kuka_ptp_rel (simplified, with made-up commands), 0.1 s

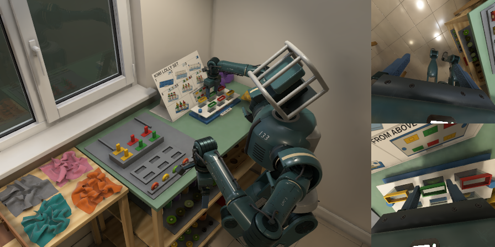R joints 100 112 -101 79 -93 87 15, 197 -702 86, 0 0 -100, -73 -68 0, 64. L joints 105 54 -81 120 108 -103 69, 362 205 249, 0 0 -100, 0 -100 0, 110. Torso joints 373. Base. Camera 485 976 1136, -6 -80 -60, -100 7 0

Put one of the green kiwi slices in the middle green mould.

R: GRIP(66.2)
